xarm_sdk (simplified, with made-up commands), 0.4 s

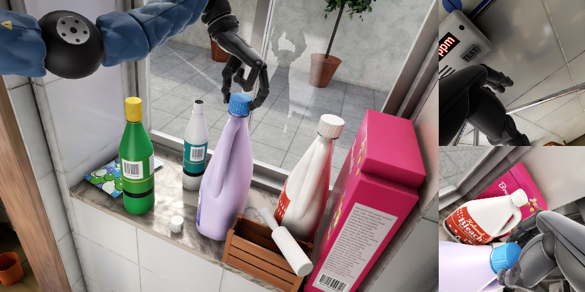R 536 -631 361, -27 -5 -96, 2 -100 5, 41, tips 17 17 123, 26 75 125, 6 74 125, -14 43 56. L 478 251 477, 0 0 -100, -100 0 0, 96, tips 17 13 122, 29 -106 123, 6 -107 125, -18 -107 121. Camera -23 -793 630, 78 28 -56, 40 -91 11
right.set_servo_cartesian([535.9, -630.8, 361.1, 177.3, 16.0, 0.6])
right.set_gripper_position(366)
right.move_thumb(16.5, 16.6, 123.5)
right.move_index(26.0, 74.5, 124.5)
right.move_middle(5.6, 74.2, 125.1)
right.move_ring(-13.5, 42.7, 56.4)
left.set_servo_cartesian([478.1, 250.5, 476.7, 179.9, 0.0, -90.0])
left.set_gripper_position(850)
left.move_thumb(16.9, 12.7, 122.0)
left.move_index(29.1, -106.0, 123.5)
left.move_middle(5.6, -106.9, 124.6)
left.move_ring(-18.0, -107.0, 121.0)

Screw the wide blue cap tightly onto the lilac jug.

right.set_servo_cartesian([536.9, -631.4, 361.6, 177.4, 15.9, 0.1])
right.set_gripper_position(417)
right.move_thumb(16.6, 12.8, 123.7)
right.move_index(26.1, 76.9, 124.7)
right.move_middle(5.6, 76.5, 125.2)
right.move_ring(-13.5, 42.8, 56.4)
left.set_servo_cartesian([477.7, 250.3, 476.9, 180.0, 0.0, -90.0])
